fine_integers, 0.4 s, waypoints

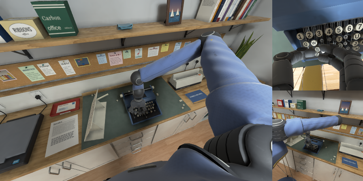R 544 -197 83, 0 0 -100, -22 -98 0, 7, tips 0 -16 159, 15 14 160, -15 12 160. Base. Head -20 45. Camera 133 -34 800, 66 -24 -71, -34 -94 0
54396,-19713,8342,-31208,3440,41,664,0,-1632,15868,1517,1378,16013,-1517,1187,15962,0,0,0,-3482,7846

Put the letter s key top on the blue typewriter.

54390,-19727,8301,-31204,3439,46,1157,0,-1930,15869,1517,1682,16024,-1517,1487,15962,-5,-3,-1,-3467,7843
